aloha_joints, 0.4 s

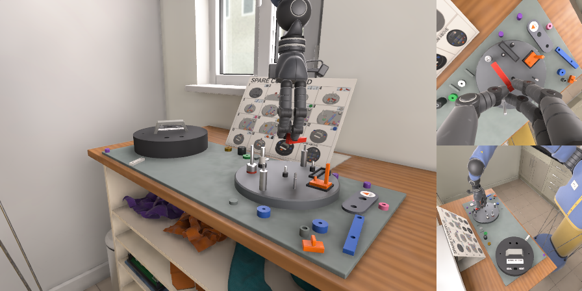R joints 119 27 -130 98 -68 23 -86, 790 -216 136, -7 -10 -99, -49 -86 12, 0, tips 0 -12 175, 15 13 178, -15 3 174. Torso joints 717. Base. Camera 362 -701 278, 43 86 -27, 89 -45 -1
[2.071, 0.470, -2.269, 1.712, -1.193, 0.396, -1.495, 0.00, 0.000, -0.012, 0.175, 0.015, 0.013, 0.178, -0.015, 0.003, 0.174, 0.717, 0.000, 0.000, 0.000]

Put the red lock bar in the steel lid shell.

[2.005, 0.498, -2.288, 1.627, -1.198, 0.309, -1.850, 0.00, 0.000, -0.003, 0.171, 0.015, -0.001, 0.172, -0.015, 0.001, 0.174, 0.717, 0.000, 0.000, 0.000]
